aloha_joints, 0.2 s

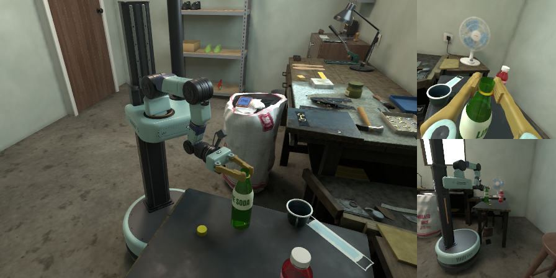R joints -14 73 123 -1 -106 0, 459 103 717, 97 25 -1, 25 -97 0, 21. Torso joints 527. Camera 918 -297 1167, -75 45 -49, 51 86 0
[-0.247, 1.283, 2.155, -0.010, -1.857, -0.001, 0.21, 0.527]

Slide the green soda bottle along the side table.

[-0.273, 1.306, 2.191, 0.010, -1.923, 0.004, 0.12, 0.528]
